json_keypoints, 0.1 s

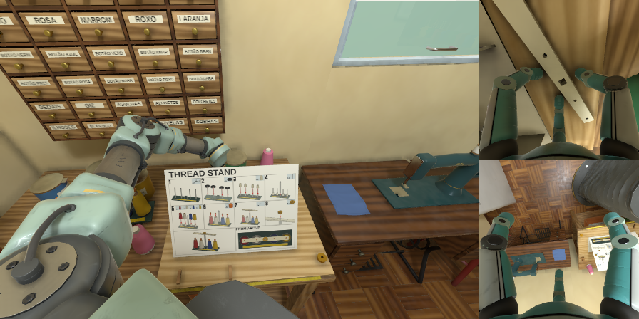R 337 -338 1405, 0 0 -100, 0 100 0, 142, tips 0 -82 147, 71 41 147, -71 41 147. L 511 435 865, 0 0 -100, 52 85 0, 58, tips 0 37 147, 32 -19 147, -32 -18 146. Base. Camera 96 49 1535, 63 43 -65, 57 -82 0
{"right": {"points": [337.0, -337.5, 1524.9, 336.5, -418.7, 1405.0, 336.5, -256.6, 1404.8], "thumb": [0.0, -81.8, 146.7], "index": [70.7, 40.8, 146.7], "middle": [-70.7, 40.8, 146.7]}, "left": {"points": [510.7, 434.6, 985.0, 531.2, 468.3, 865.2, 490.6, 402.0, 864.8], "thumb": [0.0, 36.8, 146.8], "index": [32.0, -19.0, 146.7], "middle": [-31.6, -18.2, 146.3]}, "base": [0.0, 0.0, 0.000]}

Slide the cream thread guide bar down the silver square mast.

{"right": {"points": [336.3, -337.8, 1525.0, 336.0, -418.9, 1405.1, 336.0, -256.8, 1405.0], "middle": [-70.7, 40.8, 146.8]}, "left": {"points": [510.2, 434.6, 985.1, 529.2, 465.3, 865.3, 492.3, 405.1, 864.9], "thumb": [0.0, 29.8, 146.8], "index": [26.0, -15.0, 146.7], "middle": [-26.7, -15.2, 146.3]}}
